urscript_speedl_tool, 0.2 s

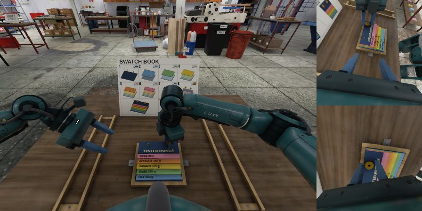R 41 412 278, 1 100 0, 37 0 -93, 33. L -172 351 242, 70 71 1, 0 1 -100, 62. Base. Head 0 39. Camera 478, 0 64 77, 100 0 0

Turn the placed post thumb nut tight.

speedl(in_tool([-0.002, 0.004, -0.002, 0.02, 0.02, -1.04]), a=5) # right
rq_move(166) # right
speedl(in_tool([0.000, 0.000, 0.000, 0.00, 0.00, 0.00]), a=5) # left
rq_move(112) # left
set_base([0.000, 0.000, 0.00])
set_head([0.00, 0.00])
